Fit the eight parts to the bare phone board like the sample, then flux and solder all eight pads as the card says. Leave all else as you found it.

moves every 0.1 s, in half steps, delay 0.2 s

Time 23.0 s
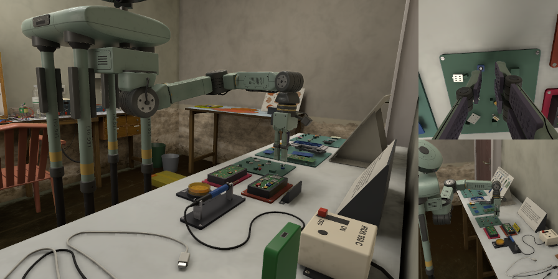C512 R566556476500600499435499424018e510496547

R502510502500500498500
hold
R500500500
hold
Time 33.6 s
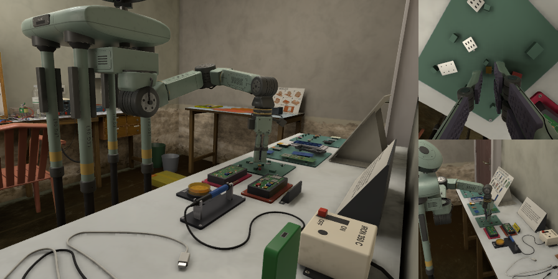C512 R547560484500600500502500400016e498489559

R500516498500504500500
R500520498e505518503
R500518500
R500514500
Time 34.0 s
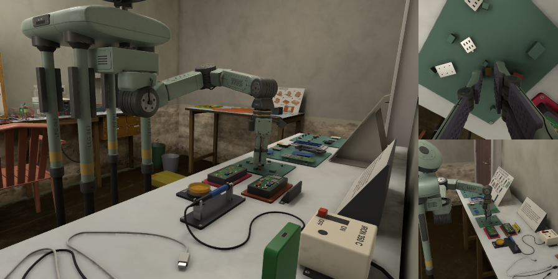C512 R547562484500600500500500400016e498490559

R500508500
R500504500
R500502500
hold
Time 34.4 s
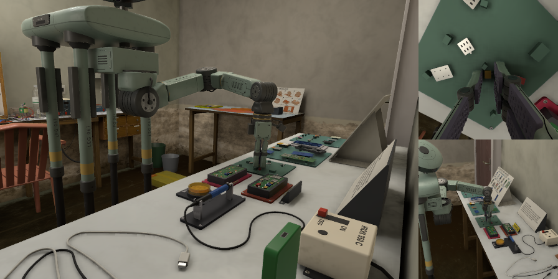C512 R547565484500600500500500400016e499493559

R500500500500500500492
hold
hold
hold
R500500500500500500497
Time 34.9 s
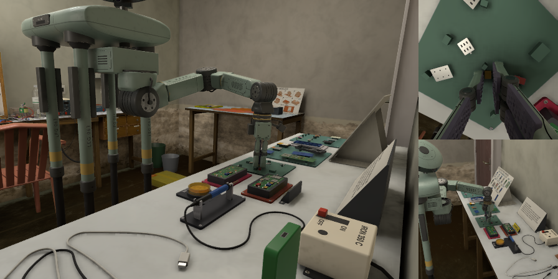C512 R547565484500600500500500400009e499493559

hold
hold
R500490500
R498480498
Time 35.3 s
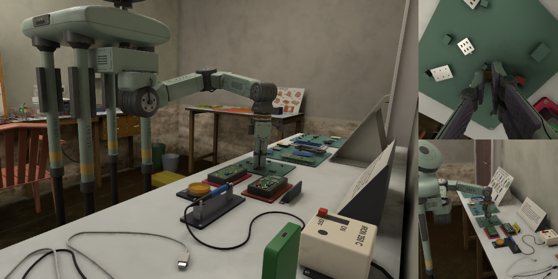C512 R547565484500600500500500400008e499493559

R487480494
R474490492500498500500
R479508493
R489520496
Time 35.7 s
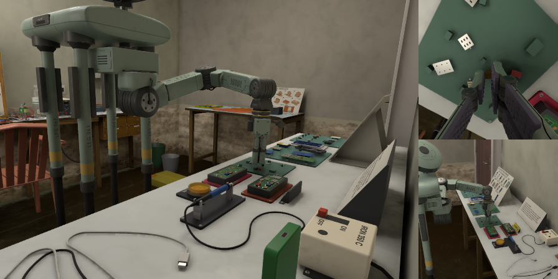C512 R545561483500600500500500400008e498491559

R498520498
R500512500
hold
R502500500500500500507
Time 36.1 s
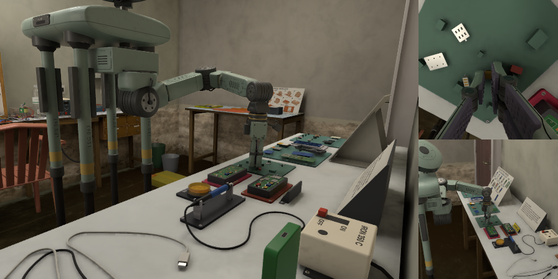C512 R543565482500600500501500400008e498492560

hold
hold
hold
hold
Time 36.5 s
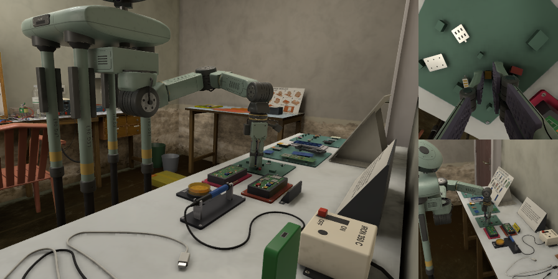C512 R543565482500600500501500400016e498492560

hold
R510500500
R520502499
R518502499
R512500500
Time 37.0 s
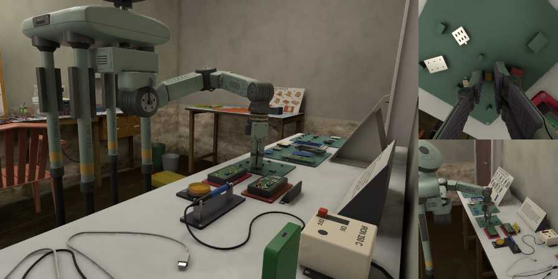C512 R545565482500600500501500400015e499492559

hold
hold
hold
hold
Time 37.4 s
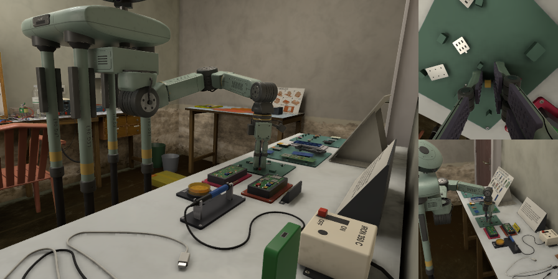C512 R547565482500600500501500400016e500492558

hold
R500500500500498500492
hold
hold
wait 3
